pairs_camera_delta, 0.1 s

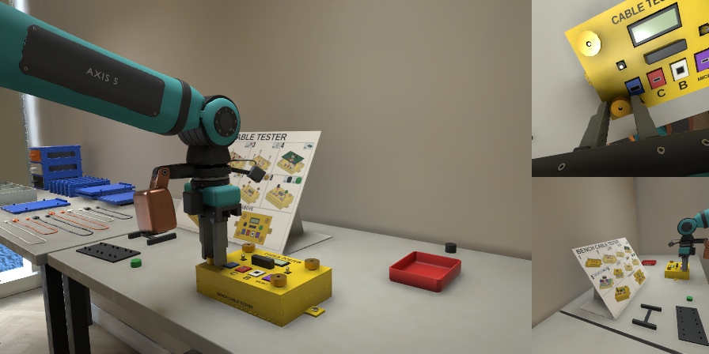R -88 132 668, 3 99 13, 61 9 -79, 31. Camera 281, -3 -99 -13

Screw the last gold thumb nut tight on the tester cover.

position x=+0 y=+0 z=+0 rotation rx=+0.1 ry=+4.5 rz=+0.6 grip=-15
